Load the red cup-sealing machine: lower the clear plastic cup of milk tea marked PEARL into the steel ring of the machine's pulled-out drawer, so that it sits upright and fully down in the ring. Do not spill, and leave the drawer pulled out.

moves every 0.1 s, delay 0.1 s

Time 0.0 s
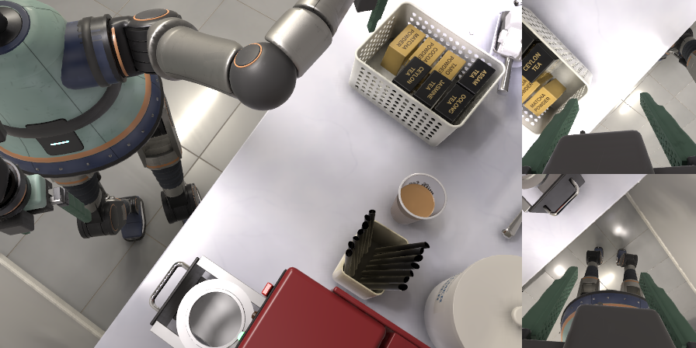C571 R422671287500600499402500481080e352624291 L542687386500600501402500480080e500633327

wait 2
L501501499500499500500
L503502499500498499500
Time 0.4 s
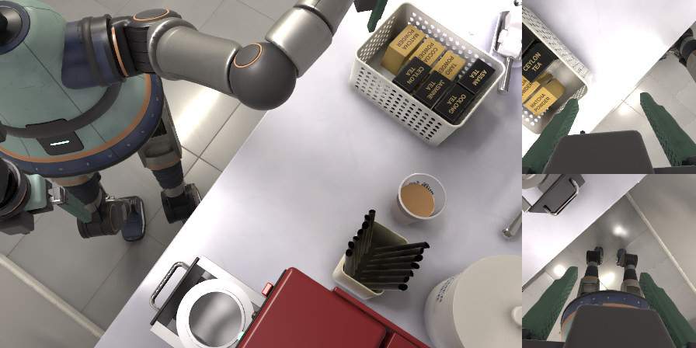C571 R422671287500600499402500481080e352624291 L542687386500600501402500480080e500633327

L506502498500497498500e503506497
L508503497500496497500e504510496
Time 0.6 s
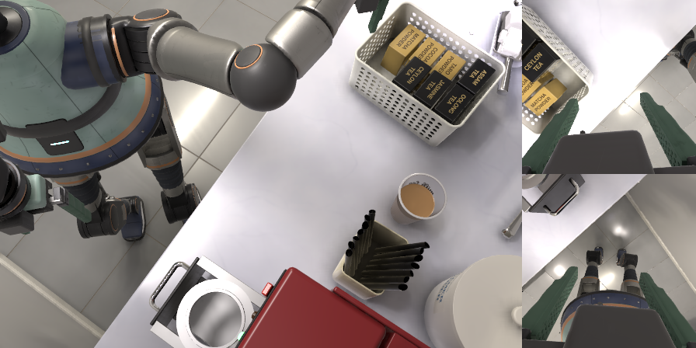C571 R422671287500600499402500481080e352624291 L543687386501600501402501478080e500633327

L511504497500495496500e504511495
L513505496500493495500e505513495
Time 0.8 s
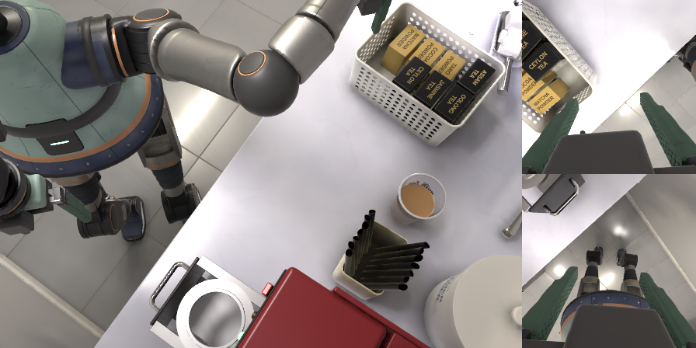C571 R422671287500600499402500481080e352624291 L545688385503600501403504475080e501635326

L515505496499492494500e506516494
L517506496499491493500e506518494
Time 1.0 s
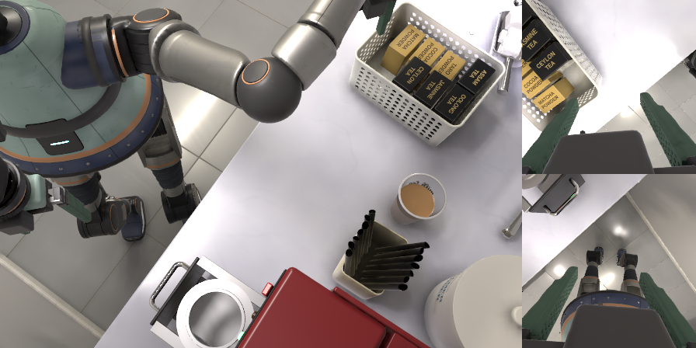C571 R422671287500600499402500481080e352624291 L549689384509600501406508468080e503640325

L519506496499491492500e506519494
L522506496499490490500e507523494
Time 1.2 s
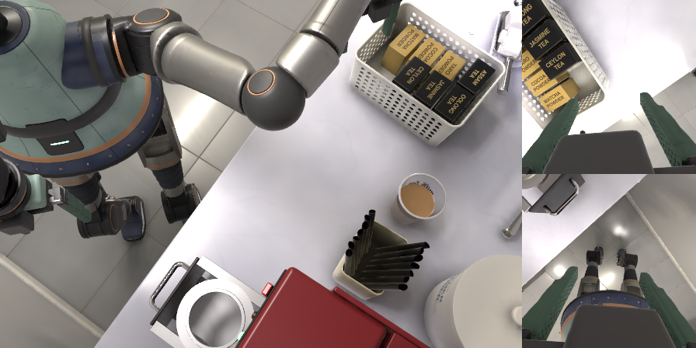C571 R422671287500600499402500481080e352624291 L552690383513599501408512463080e504642324

L524505497499489489500e508525495
L525504498498489489500e508527496
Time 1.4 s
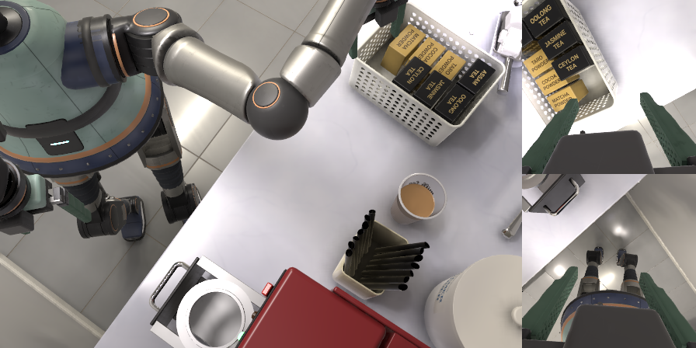C571 R422671287500600499402500481080e352624291 L557692382520598502412519456080e505647323

L526503498498489488500e509528499
L528502499498489487500e509531500
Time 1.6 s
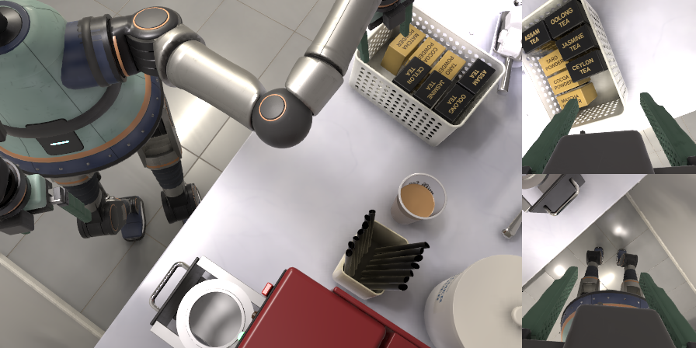C571 R422671287500600499402500481080e352624291 L564692382531595503420527446080e508656322

L529500499497490486500e509532502
L529497500496490485500e509533505
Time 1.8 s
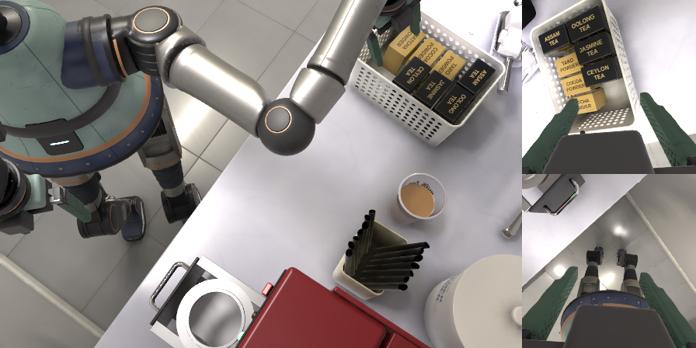C571 R422671287500600499402500481080e352624291 L569693382538592504426533441080e509659322

L529494500496491484500e509535507
L529491500496493483500e508535510
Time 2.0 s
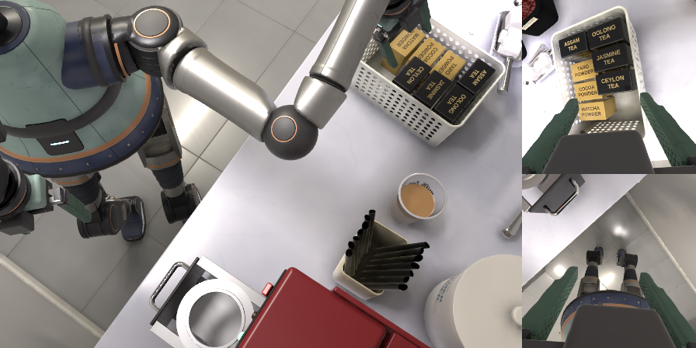C571 R422671287500600499402500481080e352624291 L575692382548588505435539435080e511667323

L529488499495494483500e507533511
L527484497494496483500e507534515
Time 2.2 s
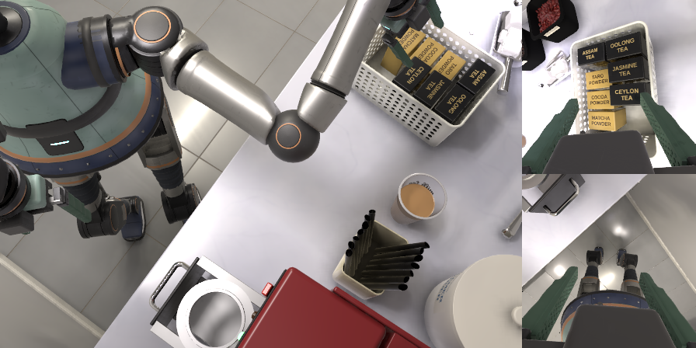C571 R422671287500600499402500481080e352624291 L581690382559581505444545431080e513674325

L525481495494498483500e507534519
L523479492494500483500e506533521
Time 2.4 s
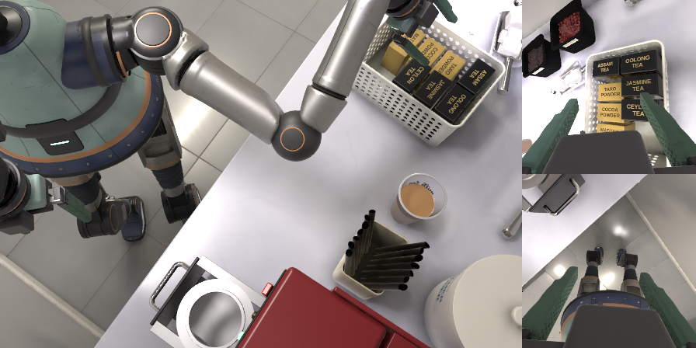C571 R422671287500600499402500481080e352624291 L587686381568573503452548427080e515681328

L520477487493502483500e505530523
L516474483493505484500e504528524
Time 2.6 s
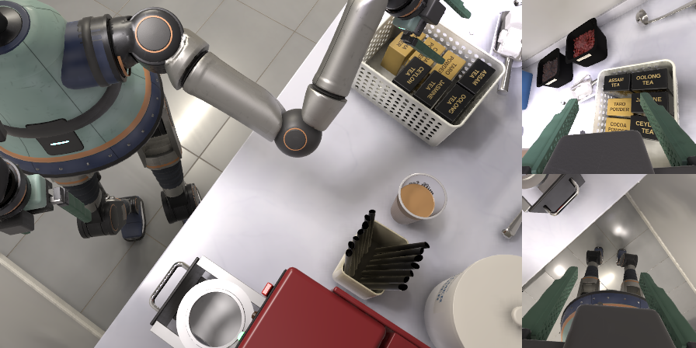C571 R422671287500600499402500481080e352624291 L592681379577564500458551425080e516689333

L512474478493508486500e504525528
L508475474493510488500e504523531
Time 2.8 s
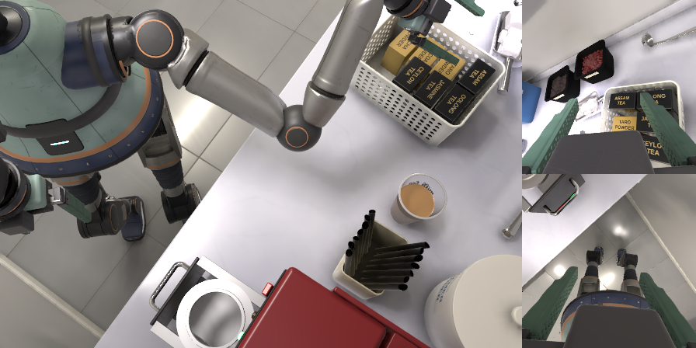C571 R422671287500600499402500481080e352624291 L595675374583555494460552424080e517695338

L503477470494512490500e503521532
L498480466494513492500e503516533
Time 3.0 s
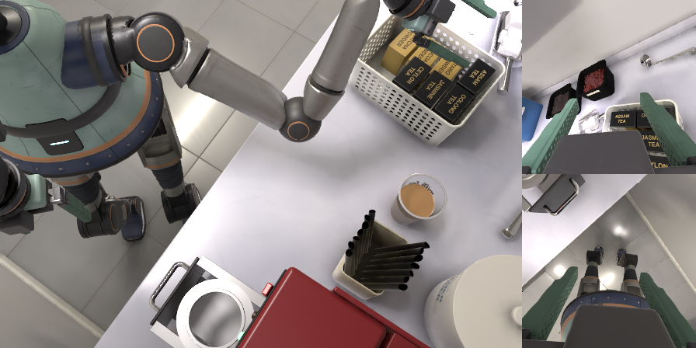C571 R422671287500600499402500481080e352624291 L597670368587547485459551425080e518700345

L495483463495514495500e502513532
L492489464496513497500e502509531
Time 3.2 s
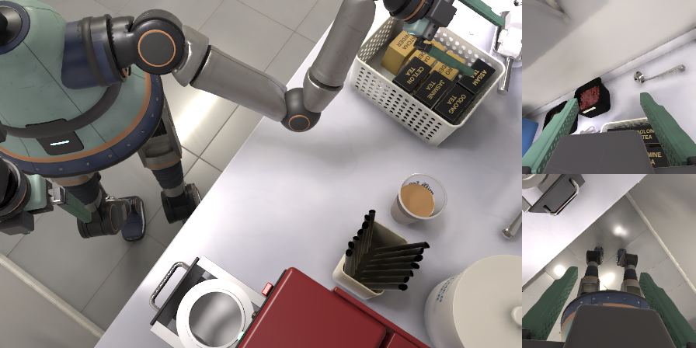C571 R422671287500600499402500481080e352624291 L596666361587542474454551427080e519704352

L491495466497512500500e501507531
L492500468498511502500e501504531
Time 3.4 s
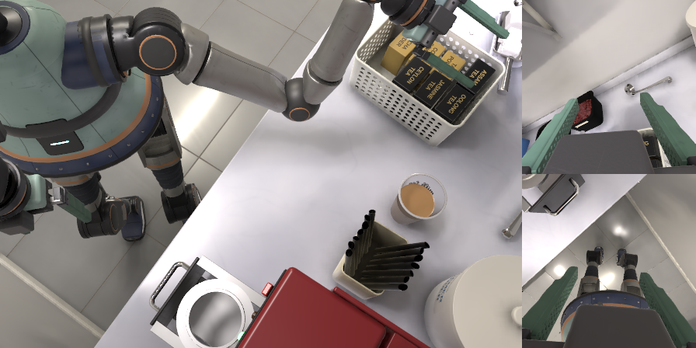C571 R422671287500600499402500481080e352624291 L593664351584541463446549431080e519707363

L494503472498508503500e500502530
L495507474498506504500e500500528
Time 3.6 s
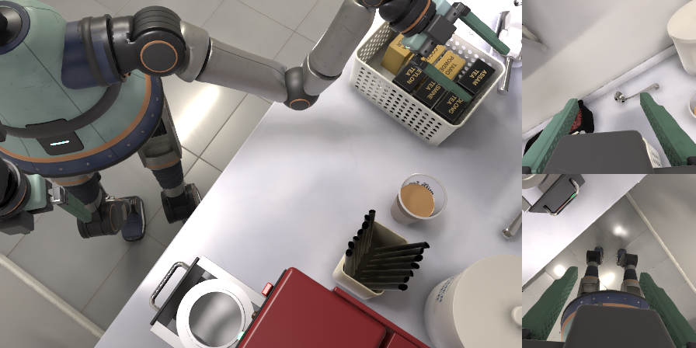C571 R422671287500600499402500481080e352624291 L592665345580542458441547434080e519707369

L495510475498505506500e500498527
L495513476498504507500e500496526
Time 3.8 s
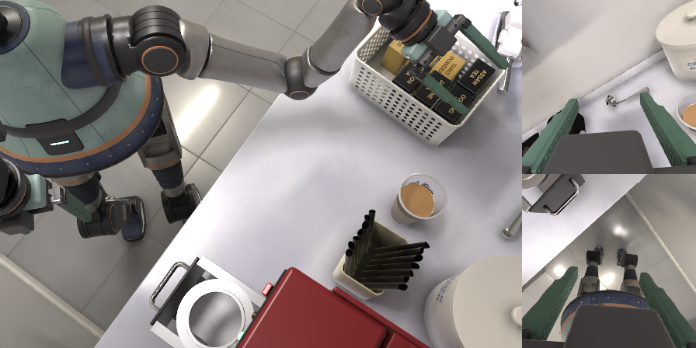C571 R422671287500600499402500481080e352624291 L591666340578544455438545436080e519707372

L495515477498503508500e500493524
L494516478498502508500e499494522
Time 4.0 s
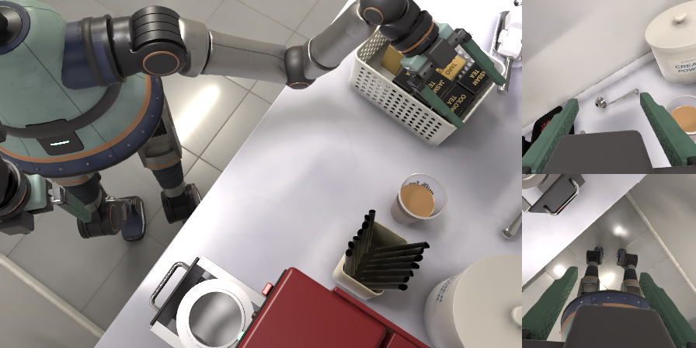C571 R422671287500600499402500481080e352625291 L590669335574548453434540437080e519706378

L493518480499502508500e500491520
L492519481499502509500e500491518
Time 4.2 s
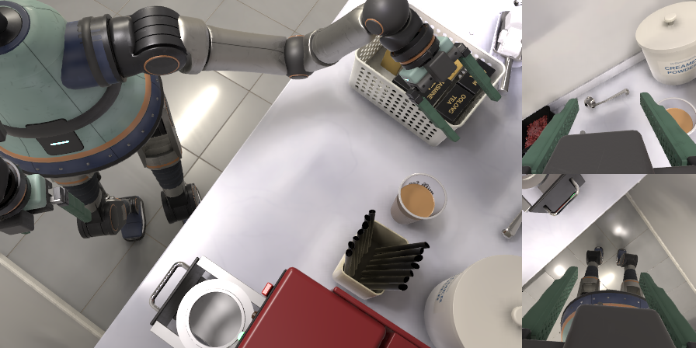C571 R422671287500600499402500481080e352624291 L589673330571551451431535437080e519704383

L492520482499502510500e500490516
L492520484499501510500e501488514
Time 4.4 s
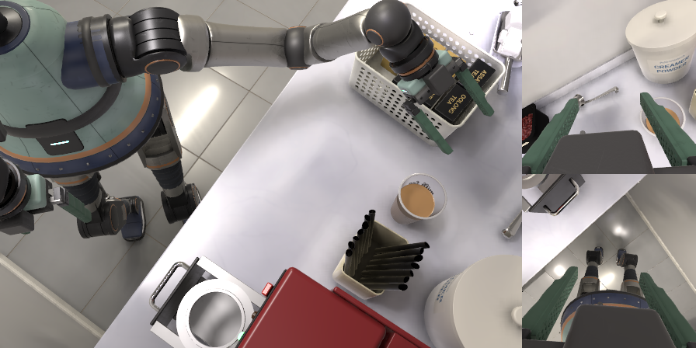C571 R422671287500600499402500481080e352624291 L587678326566556450428530438080e519702387

L491520485499500510500e501489513
L490520487499500510500e500491511
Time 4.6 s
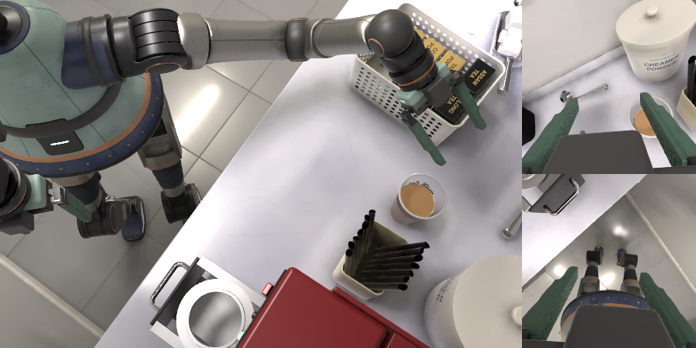C571 R422671287500600499402500481080e352624291 L585682323561561449425524438080e519700390

L490520488499500510500e500490510
L491519490500499509500e501490507
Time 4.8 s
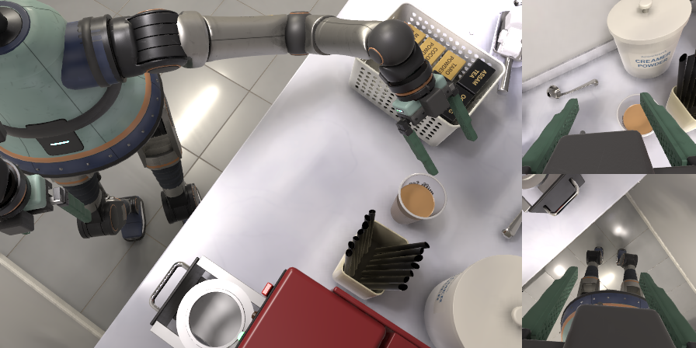C571 R422671287500600499402500481080e352624291 L583686320557565449424517437080e520697393

L492519491500499508500e501491506
L492517492500499508500e501492505
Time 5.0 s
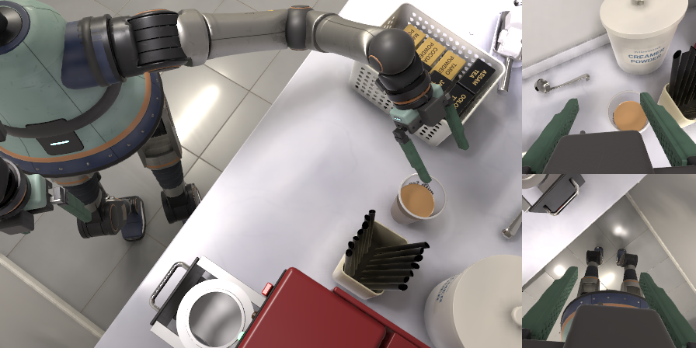C571 R422671287500600499402500481080e352624291 L581691317553568450424512437080e520695395

L492515494500499508500e501492504
L493513495500499507500e500493505
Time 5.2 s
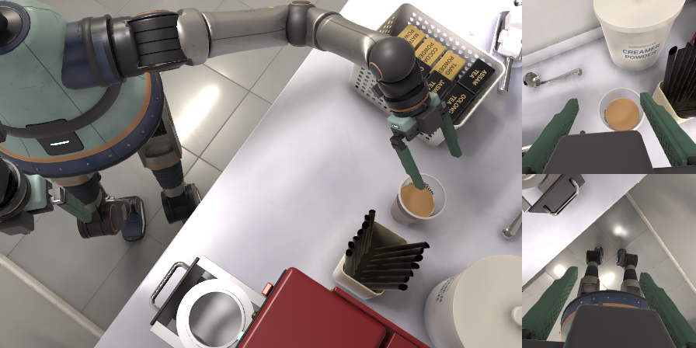C571 R422671287500600499402500481080e352625291 L579695316549572450424508436080e520694396

L494512496500499506500e500494504
L495510497500499505500e501495501
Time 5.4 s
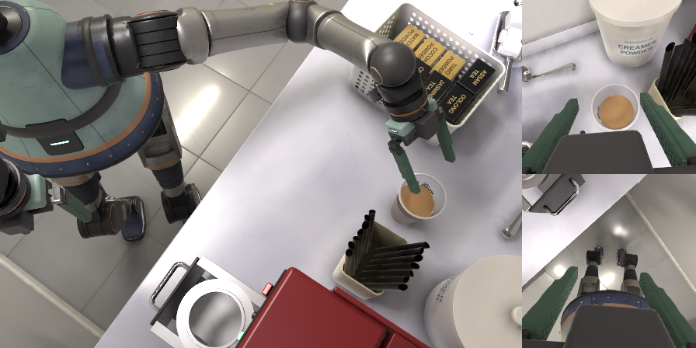C571 R422671287500600499402500481080e352624291 L578697315546574451424504435080e520692397

L496508497501499504500e501497500
L496506498e500497502
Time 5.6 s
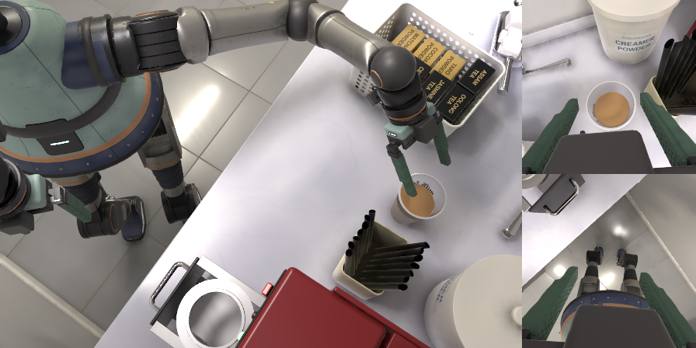C571 R422671287500600499402500481080e352624291 L577699314544576451424501435080e520691397

L498504499500499501500
L499502500
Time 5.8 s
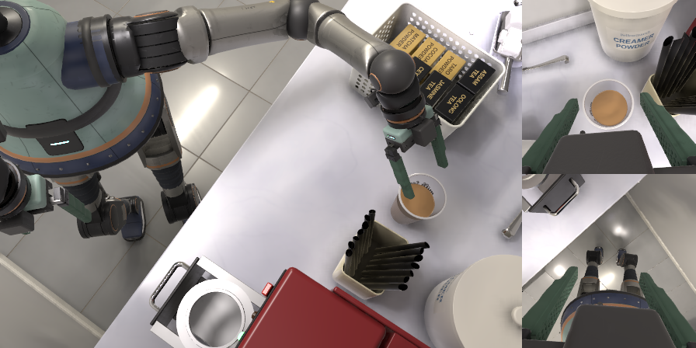C571 R422671287500600499402500481080e352624291 L576701314543576452425501434080e520690397

hold
hold
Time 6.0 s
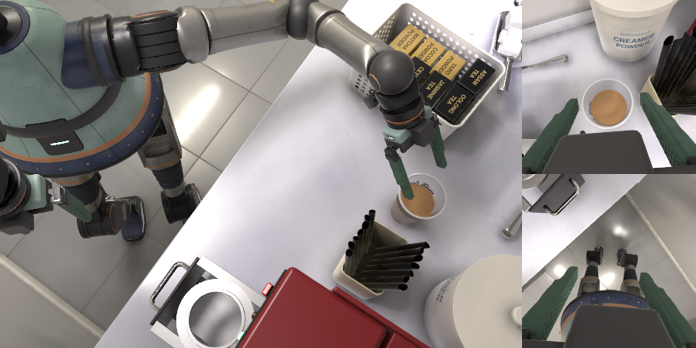C571 R422671287500600499402500481080e352624291 L576701314543576452425500434080e520690398

hold
L501503499500500500464
L502507499
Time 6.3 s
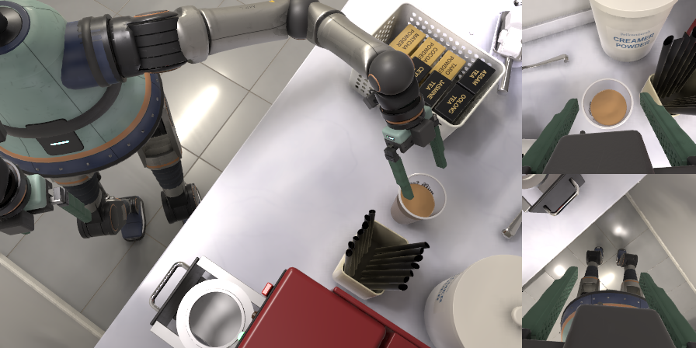C571 R422671287500600499402500481080e352624291 L576701314543576452425500434080e520690398

L504513498
L506519496
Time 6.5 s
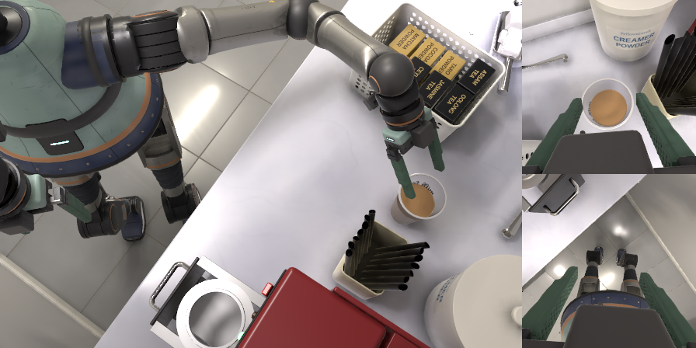C571 R422671287500600499402500481080e352624291 L576702313543576452425500434065e520690398

L507525495
L508528495
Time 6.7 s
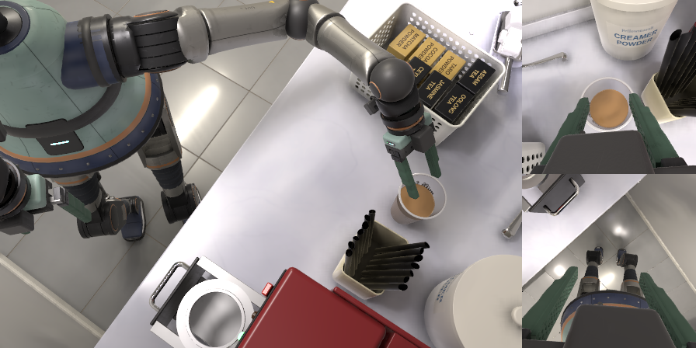C571 R422671287500600499402500481080e352624291 L578706313543576452425500434047e520691398

L506526496
L504523497
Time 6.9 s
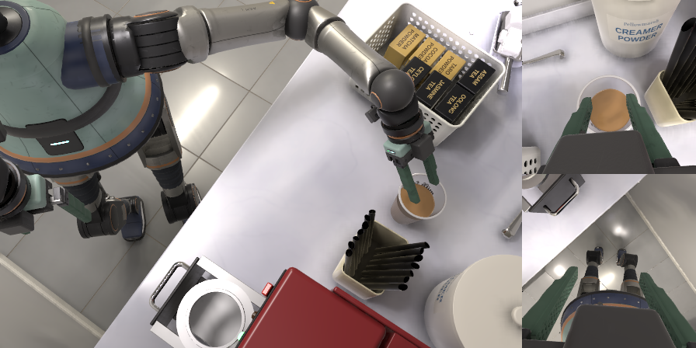C571 R422671287500600499402500481080e352624291 L580714311543576452425500434044e519692398

L502516498
L501509498500500500513
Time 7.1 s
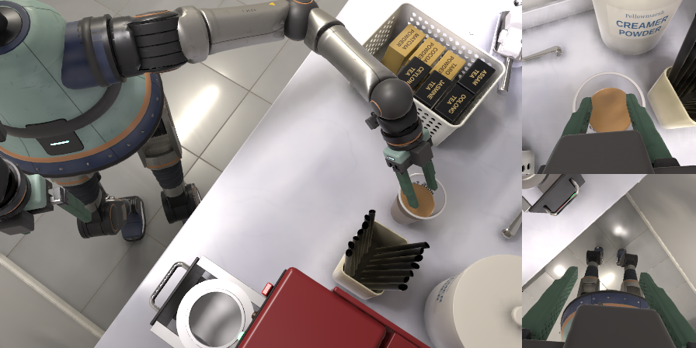C571 R422671287500600499402500481080e352624291 L580718311543576452425500434044e519693398

L501504499
hold
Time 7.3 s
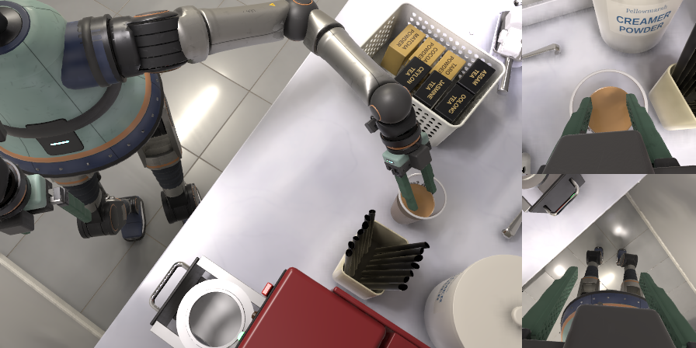C571 R422671287500600499402500481080e352624291 L581720310543576452425500434045e519693398

hold
hold
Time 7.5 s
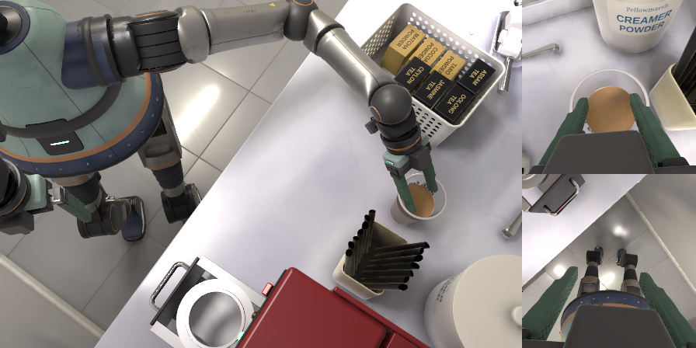C571 R422671287500600499402500481080e352624291 L581720310543576452425500434054e519693398

L500498500
L500495500
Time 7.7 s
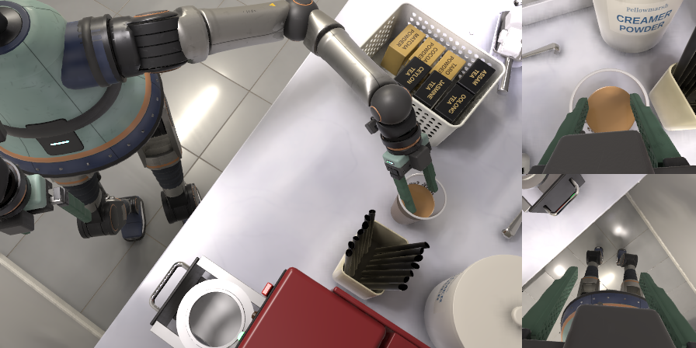C571 R422671287500600499402500481080e352624291 L581720310543576452425500434054e519693398

L500491500
L499488500
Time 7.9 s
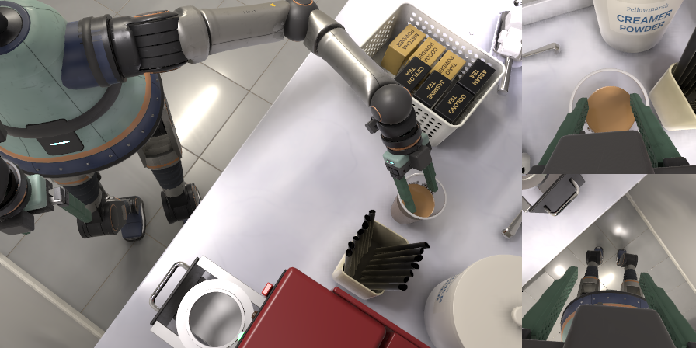C571 R422671287500600499402500481080e352624291 L581720310543577452425500434054e519693398

L499491500
hold
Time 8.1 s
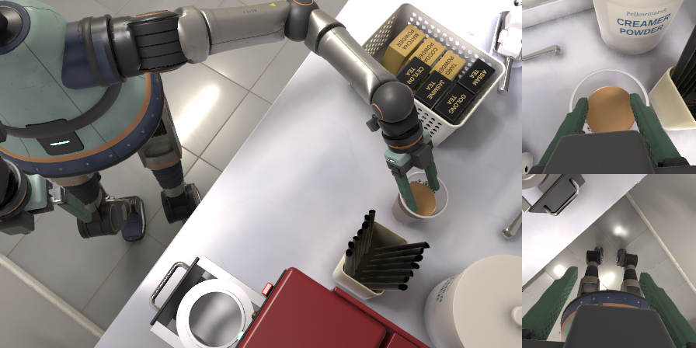C571 R422671287500600499402500481080e352624291 L581718310543577452425500434054e519692398

hold
L496497501e500497502
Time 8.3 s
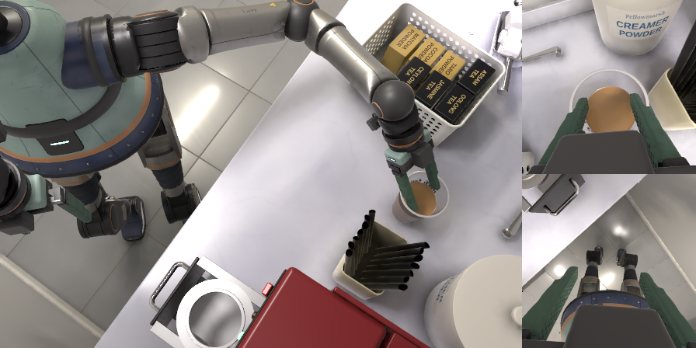C571 R422671287500600499402500481080e352624291 L581717310543577452425500434054e519692398

L491494502
L484491503500501500500
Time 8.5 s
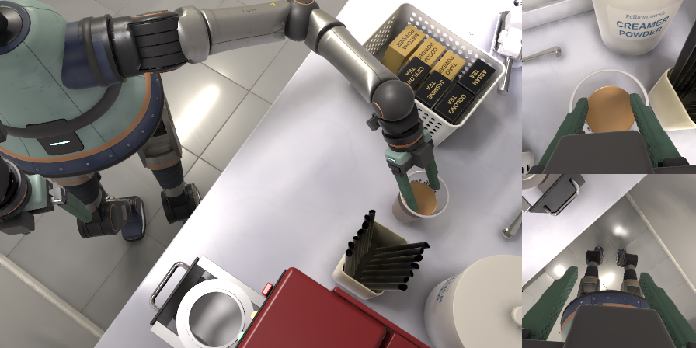C571 R422671287500600499402500481080e352624291 L580717310543577452425500434054e519692398

L477487504
L467482506500502500500
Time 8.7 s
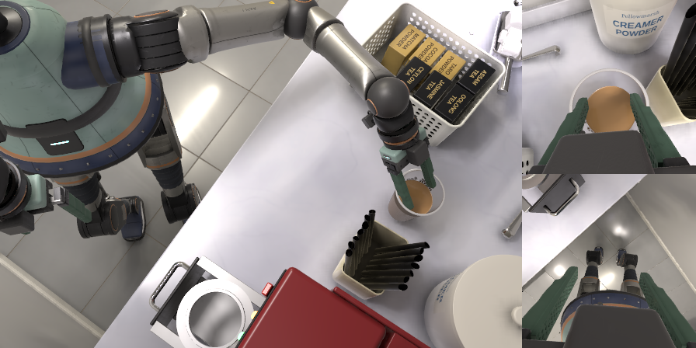C571 R422671287500600499402500481080e352624291 L577715311542577452425500434054e519692399

L460477508500503500500
L456475508500503500500
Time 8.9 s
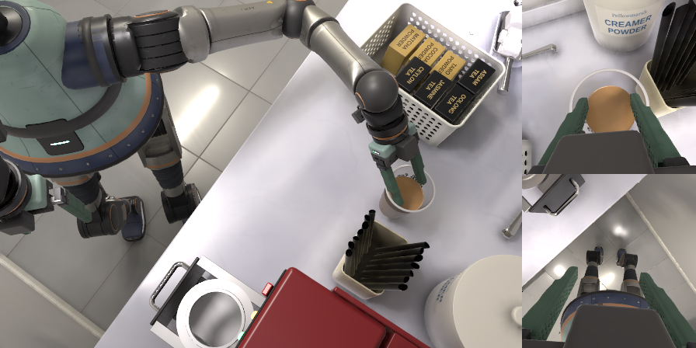C571 R422671287500600499402500481080e352624291 L570712312542577451424500435054e517694401

L454474506500503500500
L453475502500504500500e500498501
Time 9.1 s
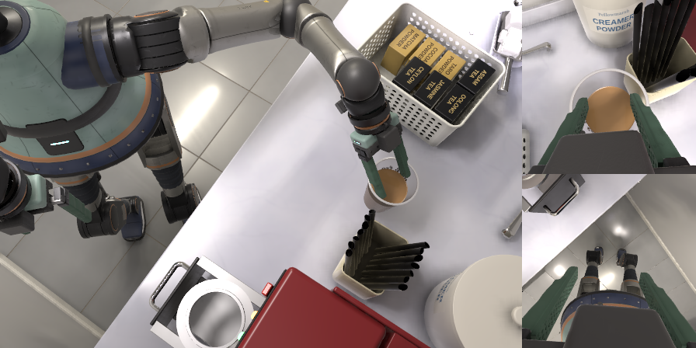C571 R422671287500600499402500481080e352624291 L561706314541577450423500437054e516696403

L453475497500504500500e505493497
L453475490500504500500e511487488
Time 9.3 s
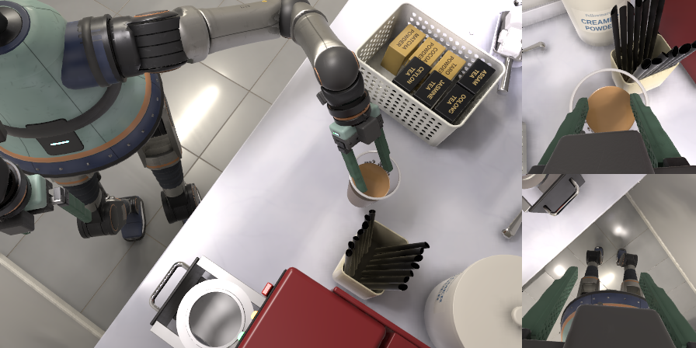C571 R422671287500600499402500481080e352624291 L551701315539577449421500439054e516696403

L455475484500505500500e514482484
L457476479500505500500
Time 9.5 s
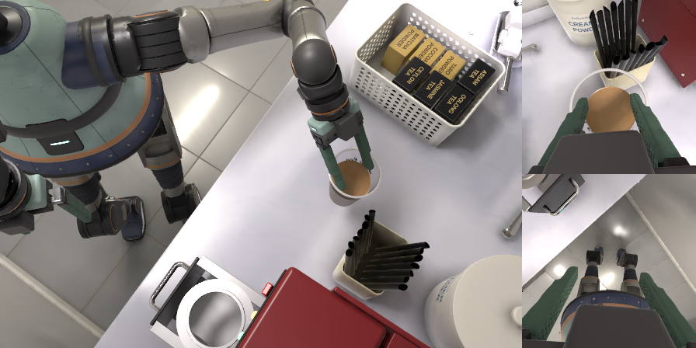C571 R422671287500600499402500481080e352625291 L540695313538577448419500441054e518693401

L458476474500505500500
L459478470500505500500
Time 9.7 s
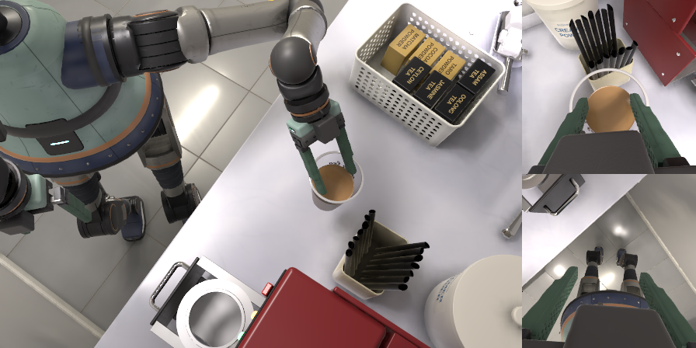C571 R422671287500600499402500481080e352624291 L531690309536577447417500444054e521688396

L461478469499504500500
L463479469499504500500
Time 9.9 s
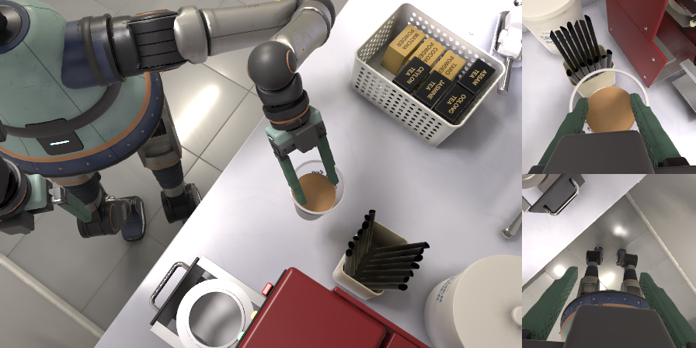C571 R422671287500600499402500481080e352624291 L522685302534577446415501447054e525679389

L463480467500505500500
L464483465500504500500
